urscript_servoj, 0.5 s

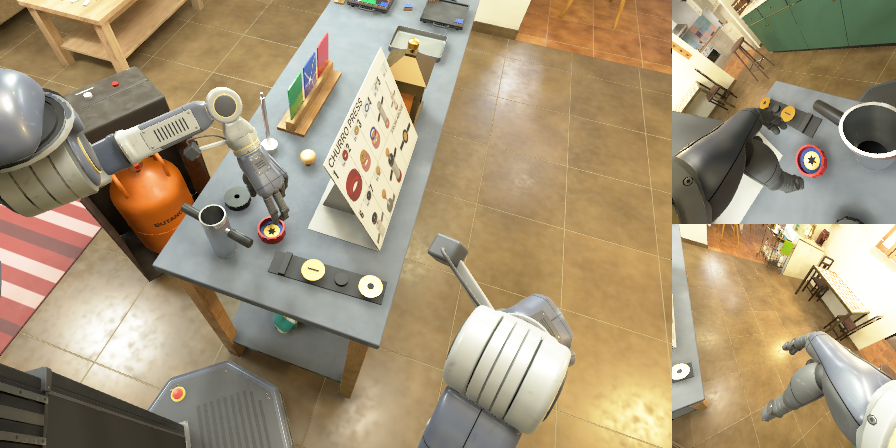R joints 27 69 -45 93 46 -98 35, 564 -122 380, -1 14 -99, 99 11 1, 96, tips 15 -9 124, 24 102 126, 6 103 125, -10 40 66, -21 39 60. L joints -77 -44 94 97 80 -88 -74, 345 341 126, 0 0 -100, -42 91 0, 80, tips 15 1 125, 24 -94 125, 6 -94 126, -10 -41 63, -22 -39 57. Torso joints 713. Base. Camera 309 -202 874, 19 50 -84, 95 -31 3
servoj([0.4720, 1.2054, -0.7851, 1.6301, 0.7949, -1.7145, 0.6090]) # right
rq_move(0) # right
set_thumb([0.015, -0.009, 0.124]) # right
set_index([0.024, 0.102, 0.126]) # right
set_middle([0.006, 0.103, 0.125]) # right
set_ring([-0.010, 0.040, 0.066]) # right
set_little([-0.021, 0.039, 0.060]) # right
servoj([-1.3492, -0.7753, 1.6410, 1.6978, 1.4036, -1.5290, -1.2899]) # left
rq_move(43) # left
set_thumb([0.015, 0.001, 0.125]) # left
set_index([0.024, -0.094, 0.125]) # left
set_middle([0.006, -0.094, 0.126]) # left
set_ring([-0.010, -0.041, 0.063]) # left
set_little([-0.022, -0.039, 0.057]) # left
set_torso([0.713])
set_base([0.000, 0.000, 0.0000])

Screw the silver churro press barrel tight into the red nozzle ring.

servoj([0.3682, 0.9333, -0.8845, 1.7439, 0.7496, -1.4947, 0.6999]) # right
rq_move(1) # right
set_index([0.024, 0.104, 0.125]) # right
servoj([-1.1974, -0.7980, 1.6759, 1.9196, 1.4289, -1.5894, -1.0687]) # left
rq_move(42) # left
set_thumb([0.015, 0.001, 0.124]) # left
set_middle([0.006, -0.094, 0.125]) # left
set_ring([-0.010, -0.041, 0.066]) # left
set_little([-0.022, -0.040, 0.059]) # left
set_base([0.000, 0.000, 0.0001])
